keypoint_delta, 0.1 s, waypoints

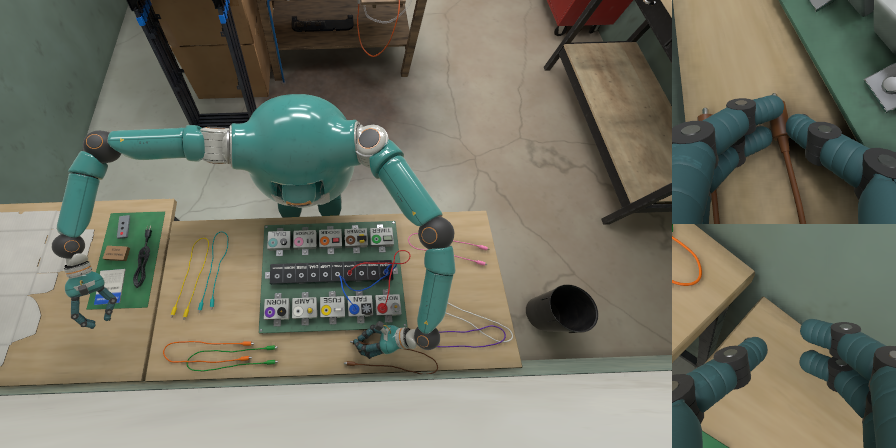R -714 984 96, 18 58 -79, -75 -44 -49, 21, tips 0 -20 146, 12 19 147, -12 18 146. L 74 1114 39, -77 64 -3, 33 43 84, 5, tips 0 10 143, 12 -9 148, -12 -15 147. Base. Camera 1951, -1 93 38, 100 1 0

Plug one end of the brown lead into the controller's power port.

R500500498504502503497499499t500500500i500500500m500500500 L499508501501499494504503502t500497499i500505496m500507497 B500500500
